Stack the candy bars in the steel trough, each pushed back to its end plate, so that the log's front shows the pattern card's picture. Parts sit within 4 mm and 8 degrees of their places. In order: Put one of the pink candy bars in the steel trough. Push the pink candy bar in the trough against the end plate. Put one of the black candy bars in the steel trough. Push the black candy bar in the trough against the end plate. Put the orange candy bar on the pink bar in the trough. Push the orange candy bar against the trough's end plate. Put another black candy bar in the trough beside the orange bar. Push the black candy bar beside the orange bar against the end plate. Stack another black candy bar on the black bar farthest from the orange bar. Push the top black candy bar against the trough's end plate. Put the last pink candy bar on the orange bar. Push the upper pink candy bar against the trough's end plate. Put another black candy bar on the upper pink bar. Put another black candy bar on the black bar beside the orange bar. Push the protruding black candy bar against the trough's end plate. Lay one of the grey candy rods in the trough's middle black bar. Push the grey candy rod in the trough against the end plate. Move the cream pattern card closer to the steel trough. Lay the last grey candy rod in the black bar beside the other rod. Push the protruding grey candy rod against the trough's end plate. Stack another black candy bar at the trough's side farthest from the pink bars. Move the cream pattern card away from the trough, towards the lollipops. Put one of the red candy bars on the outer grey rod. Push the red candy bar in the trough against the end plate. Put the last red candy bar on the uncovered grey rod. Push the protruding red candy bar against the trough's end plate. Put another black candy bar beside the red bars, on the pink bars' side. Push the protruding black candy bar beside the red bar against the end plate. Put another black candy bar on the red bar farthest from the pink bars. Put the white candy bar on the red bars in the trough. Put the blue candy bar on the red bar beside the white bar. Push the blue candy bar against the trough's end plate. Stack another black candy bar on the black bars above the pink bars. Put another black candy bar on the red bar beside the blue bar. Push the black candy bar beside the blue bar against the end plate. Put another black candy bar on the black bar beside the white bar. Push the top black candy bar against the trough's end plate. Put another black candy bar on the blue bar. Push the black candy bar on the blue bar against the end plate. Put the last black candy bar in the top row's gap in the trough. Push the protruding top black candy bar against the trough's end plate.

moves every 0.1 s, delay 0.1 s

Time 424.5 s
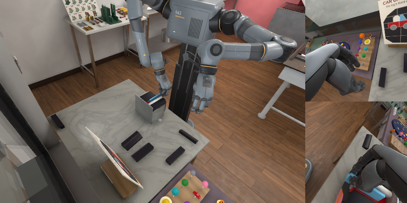C543 R527677460485598514565520427003t516534623i524553625m506554625r486542556e480547488 L551622380496599513506487599035t516479624i526427624m506428625r487459567e643579426

R502505498499500500500e502505497
Re501502498
hold
hold
hold
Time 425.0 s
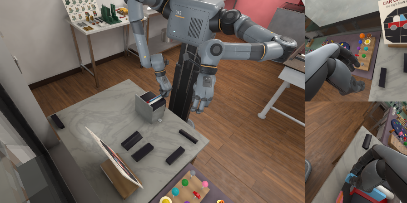C543 R528679459485598513565519426003t516534623i524553625m506554624r486542556e481549487 L551622380496599513506487599035t516479624i526427624m506428625r487459567e643578426

R500501500t504521492i499484493m500492496
Rt501507498i500495498m500497499
Rt500499500i500501500m500501500
R499501500t500499500m500502500
Rt500499500i500502500m500502500
